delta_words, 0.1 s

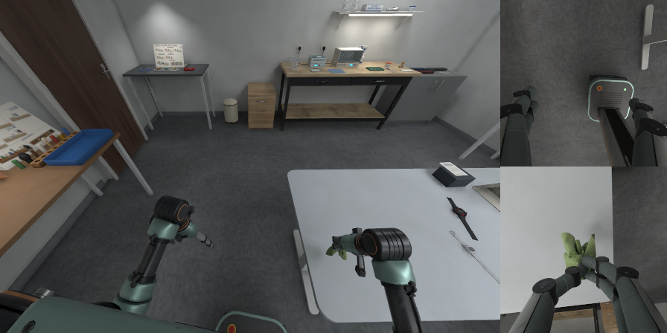R 332 628 239, 5 94 34, -99 0 16, 0, tips 0 -1 145, 12 6 145, -12 8 148. L -225 656 262, 0 100 0, 99 0 -16, 126, tips 0 75 145, 12 -74 147, -12 -74 147. Base. Head 9 44. Camera 793, 0 69 72, 100 0 0

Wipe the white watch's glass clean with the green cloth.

R left 1 down 1 away 2 tipaway 0t500531477i500478488m500470482 L left 1 down 1 away 2 tipaway 0 B487490518
